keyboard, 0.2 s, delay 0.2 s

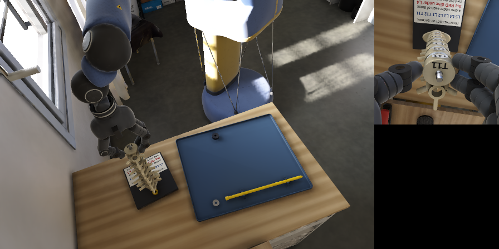R -244 630 378, 2 100 -2, 89 -1 46, 36, tips 0 -29 176, 15 29 178, -15 29 178. Base. Camera 935, -9 81 58, 99 11 0

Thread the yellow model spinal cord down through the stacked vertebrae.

> a1 r5 w3 z5
